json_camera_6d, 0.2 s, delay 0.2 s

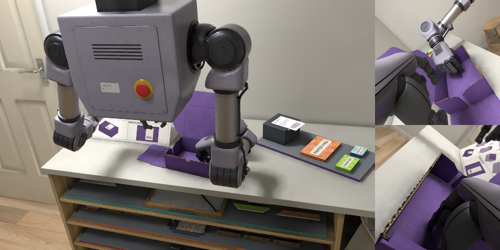R 66 155 1438, 0 86 50, -88 -24 42, 0, tips 21 44 81, 20 46 124, 5 44 74, -11 40 66, -27 37 59. L -120 12 1485, 38 84 39, -87 18 46, 27, tips 15 -17 108, 24 -76 110, 5 -44 75, -11 -40 66, -27 -37 60. Base. Camera 829, -9 -88 -47
{"right": {"position": [0.066, 0.155, 1.438], "rotation": [-0.482, 0.441, -0.757, -0.876, -0.240, 0.418], "gripper": 0.000, "thumb": [0.021, 0.044, 0.081], "index": [0.020, 0.046, 0.124], "middle": [0.005, 0.044, 0.074], "ring": [-0.011, 0.040, 0.066], "little": [-0.027, 0.037, 0.059]}, "left": {"position": [-0.120, 0.012, 1.485], "rotation": [-0.314, 0.515, -0.798, -0.868, 0.185, 0.461], "gripper": 0.027, "thumb": [0.015, -0.017, 0.108], "index": [0.024, -0.076, 0.110], "middle": [0.005, -0.044, 0.075], "ring": [-0.011, -0.040, 0.066], "little": [-0.027, -0.037, 0.060]}, "base": [0.000, 0.000, 0.000]}

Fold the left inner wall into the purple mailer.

{"right": {"position": [0.065, 0.166, 1.443], "rotation": [-0.483, 0.444, -0.754, -0.875, -0.236, 0.422], "gripper": 0.000, "thumb": [0.022, 0.045, 0.081], "index": [0.022, 0.071, 0.129], "middle": [0.005, 0.044, 0.074], "ring": [-0.011, 0.040, 0.066], "little": [-0.027, 0.037, 0.059]}, "left": {"position": [-0.200, 0.038, 1.535], "rotation": [-0.356, 0.493, -0.794, -0.878, 0.115, 0.465], "gripper": 0.027, "thumb": [0.016, -0.018, 0.108], "index": [0.024, -0.076, 0.109], "middle": [0.005, -0.043, 0.074], "ring": [-0.011, -0.039, 0.066], "little": [-0.026, -0.037, 0.060]}, "base": [0.000, 0.000, 0.000]}
